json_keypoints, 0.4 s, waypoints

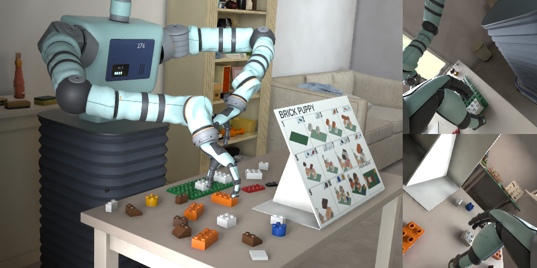R 615 -152 70, -1 -1 -100, 100 -6 -1, 72, tips 13 -3 104, 17 81 106, 3 81 105. L 401 105 103, 0 0 -100, 6 100 0, 42, tips 13 -12 105, 18 -67 106, 4 -67 106. Base. Camera 1331 -1106 467, -62 75 -22, 76 65 5
{"right": {"points": [615.7, -150.1, 190.1, 568.8, -148.7, 70.5, 660.6, -154.6, 69.8], "thumb": [12.8, -3.2, 104.3], "index": [17.3, 81.4, 105.6], "middle": [3.3, 81.4, 105.4]}, "left": {"points": [401.4, 105.1, 222.6, 403.4, 136.2, 102.6, 399.4, 73.9, 102.6], "thumb": [12.9, -11.7, 104.6], "index": [17.6, -66.7, 105.6], "middle": [3.5, -66.9, 105.7]}, "base": [0.0, 0.0, 0.000]}

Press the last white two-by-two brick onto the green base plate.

{"right": {"points": [657.9, -183.0, 188.4, 611.7, -181.6, 68.5, 703.7, -187.6, 68.4], "thumb": [12.8, -3.2, 104.4], "index": [17.3, 81.6, 105.6], "middle": [3.4, 81.7, 105.4]}, "left": {"points": [401.4, 104.8, 222.5, 403.4, 136.1, 102.5, 399.4, 73.7, 102.5], "thumb": [12.9, -11.9, 104.6], "index": [17.5, -66.9, 105.6], "middle": [3.6, -67.0, 105.7]}, "base": [0.0, -0.1, 0.000]}
